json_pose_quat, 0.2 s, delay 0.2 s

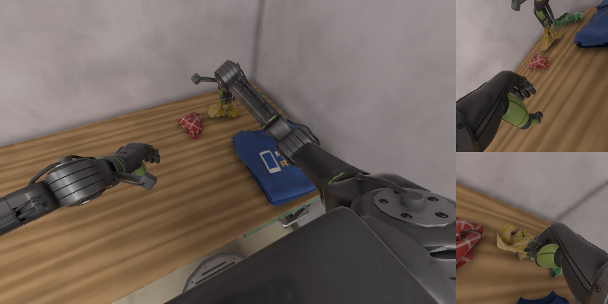R 672 -283 927, 10 -4 -99, 91 -41 10, 0, tips 14 46 124, 22 55 127, 4 44 123, -12 47 121, -28 49 109. L 434 52 952, 16 -8 -98, -85 49 -18, 40, tips 15 -20 124, 21 -74 125, 4 -74 125, -13 -75 122, -28 -77 109. Base. Head -25 52. Camera 92 -32 1384, 56 -26 -79, -42 -91 0
{"right": {"position": [0.672, -0.283, 0.927], "rotation": [0.041, 0.839, 0.541, 0.031], "gripper": 0.000, "thumb": [0.014, 0.046, 0.124], "index": [0.022, 0.055, 0.127], "middle": [0.004, 0.044, 0.123], "ring": [-0.012, 0.047, 0.121], "little": [-0.028, 0.049, 0.109]}, "left": {"position": [0.434, 0.052, 0.952], "rotation": [0.048, -0.498, 0.863, -0.077], "gripper": 0.040, "thumb": [0.015, -0.020, 0.124], "index": [0.021, -0.074, 0.125], "middle": [0.004, -0.074, 0.125], "ring": [-0.013, -0.075, 0.122], "little": [-0.028, -0.077, 0.109]}, "base": [0.000, 0.000, 0.000], "head": [-0.438, 0.907]}

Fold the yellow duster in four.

{"right": {"position": [0.673, -0.290, 1.002], "rotation": [0.086, 0.816, 0.568, 0.061], "thumb": [0.021, 0.086, 0.100], "index": [0.019, 0.027, 0.114], "middle": [0.005, 0.038, 0.119], "little": [-0.028, 0.050, 0.109]}, "left": {"position": [0.434, 0.051, 0.952], "thumb": [0.015, -0.019, 0.124], "index": [0.021, -0.075, 0.125], "middle": [0.005, -0.075, 0.125], "ring": [-0.013, -0.074, 0.122], "little": [-0.027, -0.077, 0.109]}}
